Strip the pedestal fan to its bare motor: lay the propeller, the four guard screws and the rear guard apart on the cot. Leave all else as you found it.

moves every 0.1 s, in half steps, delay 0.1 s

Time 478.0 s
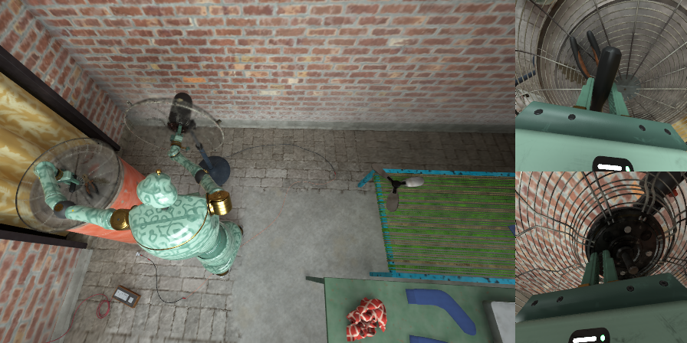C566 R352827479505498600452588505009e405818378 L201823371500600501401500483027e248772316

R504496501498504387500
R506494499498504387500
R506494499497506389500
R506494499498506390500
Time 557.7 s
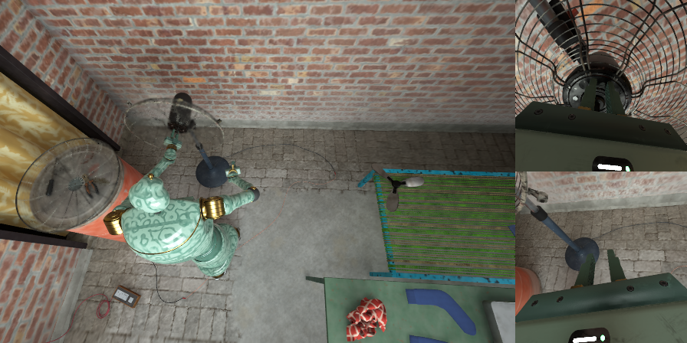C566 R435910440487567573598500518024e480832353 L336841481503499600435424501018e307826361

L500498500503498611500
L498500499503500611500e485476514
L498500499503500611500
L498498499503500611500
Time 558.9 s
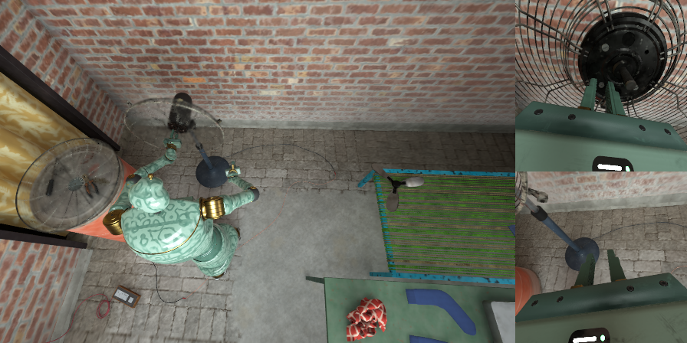C566 R435910440486567573598500518024e480832354 L336841481502499600594533498018e302811369

L498498499503498611500
L500498500503498611500
L500498500502498613500
L500498500502498610500
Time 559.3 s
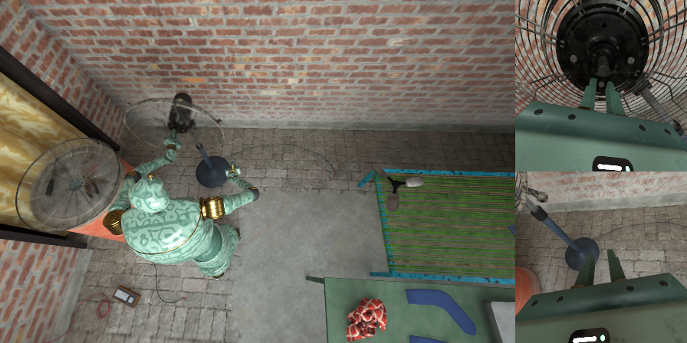C566 R435910440487567573598500518024e480832353 L336841481502498600538592501018e303806372

L500498500502498610500
L500498500502498610500e513470512
L500498500503498611500
L500496500504498604500
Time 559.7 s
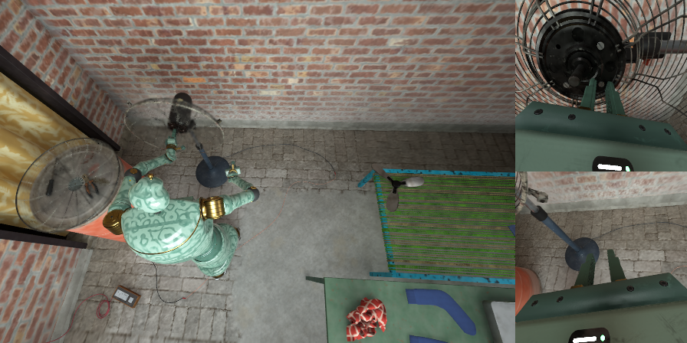C566 R435910440487567573598500518024e480832354 L336841481502498600457590503018e307800375

L498496499502500566500
L501500498498500523500
hold
hold
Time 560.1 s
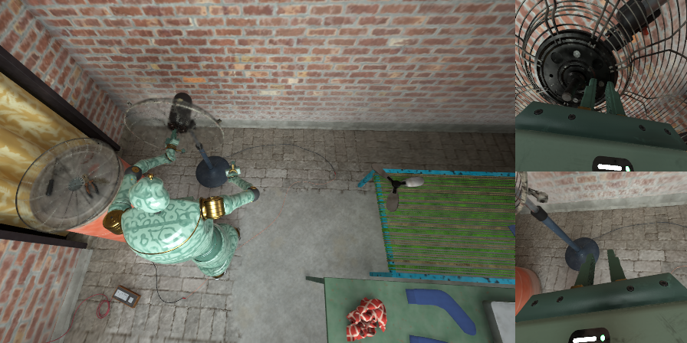C566 R435910440487567573598500518024e480832354 L336841481503498600425567503018e307798375

L500498500500500453482
L498500499498502407500
L498500499497502389500
L500498497498500387500e487518491
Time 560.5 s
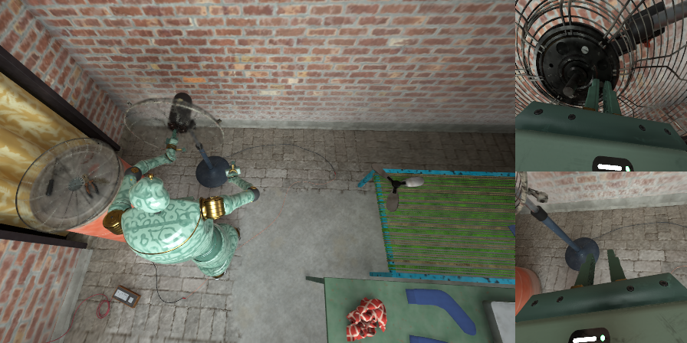C566 R435910440486567573598500518024e480832354 L336841481503499600452587503009e306801375

L500498497498500387500
L500498497497502389500
L500498497497502389500
L500496497497500389500
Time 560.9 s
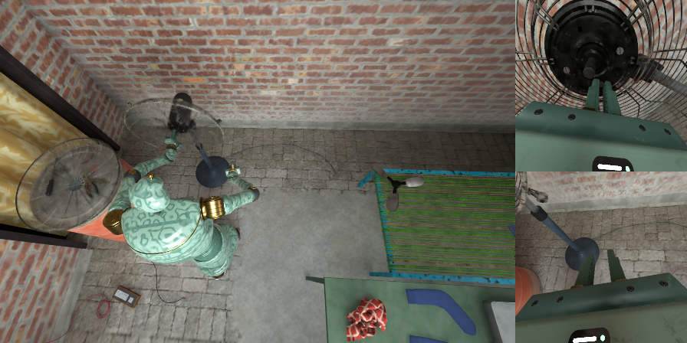C566 R435910440486567573598500518024e480832354 L336841481503499600533594500009e303805372

L500496497498500387500
L500496497500500388500
L500494497498500390500e498520489
L500494497497500389500
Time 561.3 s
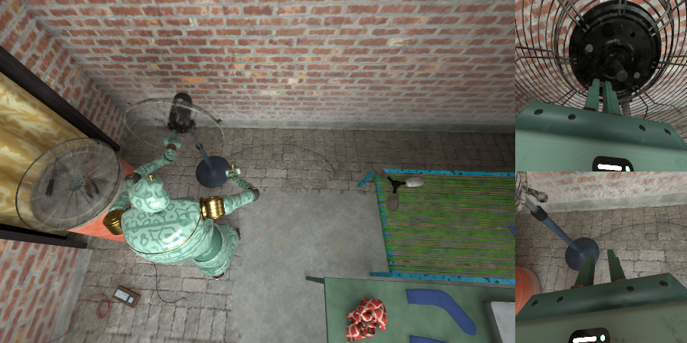C566 R435910440487567573598500518024e480832354 L336842481503499600596529497009e302812369

L500494497497498389500
L498494496498498387500
L498494496498500387500
L498494496498500390500
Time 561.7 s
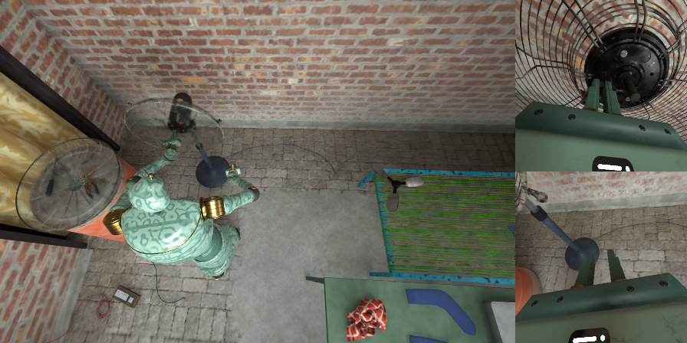C566 R435910440487567573598500518024e480832353 L336841481503499600585448497009e302818366

L498494496498498390500e505520489
L498494496497498389500
L498496496498498387500
L498496496497498389500
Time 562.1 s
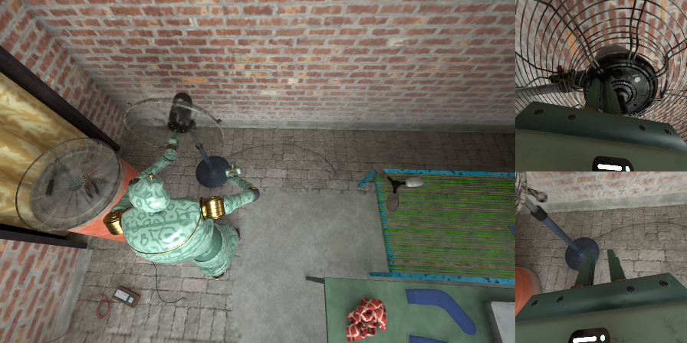C566 R435910440486567573598500518024e480832354 L336841481504499600519402499009e304822363

L498496496497500389500
L498496496498500387500e509518487
L498496496497500389500
L498498496497500389500
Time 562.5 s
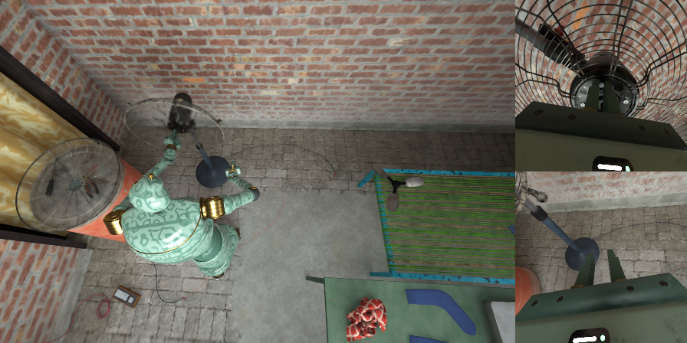C566 R435910440486567573598500518024e480832354 L336841481503499600439420501009e306826361

L499498494497500389500
L499498494496500396500
L501498496498500434500
L501498496500498476500
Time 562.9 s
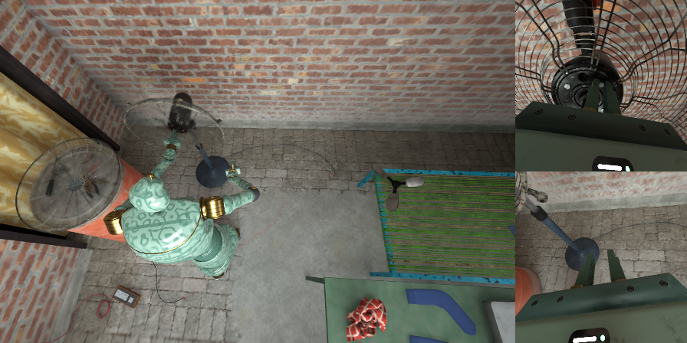C566 R435910440486567573598500518024e480832354 L336841481503499600402479503009e309829359

hold
L501498496500500500500
hold
hold
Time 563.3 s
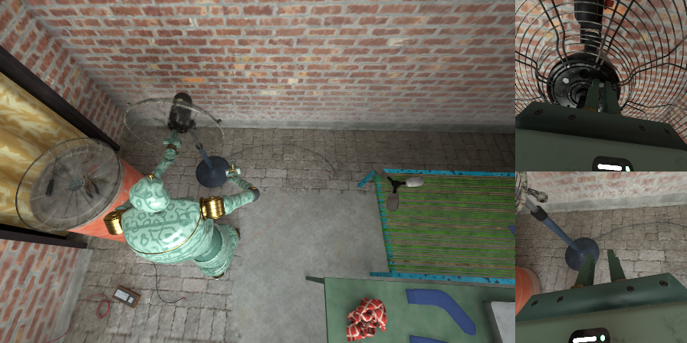C566 R435910440486567573598500518024e480832354 L335841481503499600400490503009e310830359

L501498496502500548510e488490506
L501498496502500596509
L500500497503498611500
L503502500503498611500
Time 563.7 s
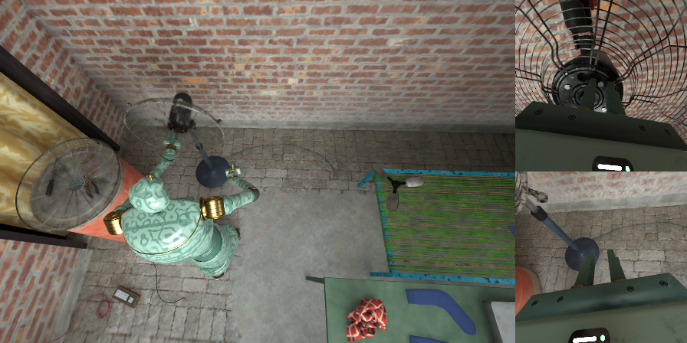C566 R435910440486567573598500518024e480832354 L335840481503499600409458502018e308828359

L500500500504500614500
L500498500502500613500e479478515
L500498500503500611500
L500500500503500611500
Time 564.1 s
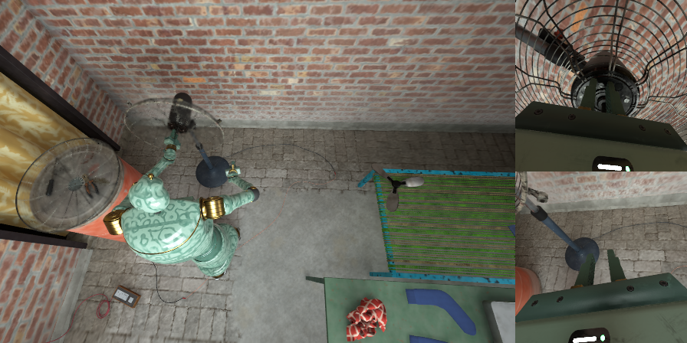C566 R435910440486567573598500518024e480832353 L336841481503499600471404500018e305824362

L500500500503498611500
L498498499503498611500
L498498499503500611500
L500500500503500611500e493472517
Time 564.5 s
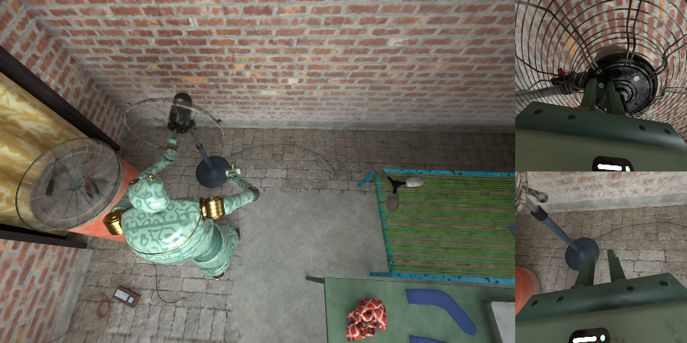C566 R435910440487567573598500518024e480832354 L336841481503499600561421497018e302819365

L500500500503498611500
L500498500503498611500
L500498500503500611500
L500498500503500611500
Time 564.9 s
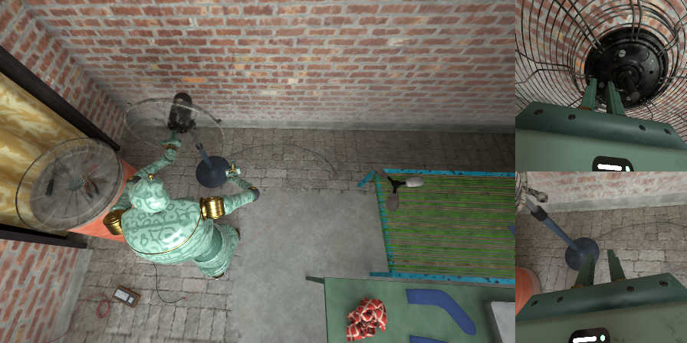C566 R435910440487567573598500518024e480832354 L336841481502498600600492497018e302814368

L500500500502498613500
L500498500502498610500e504470515
L500498500503498611500
L500498500503498611500
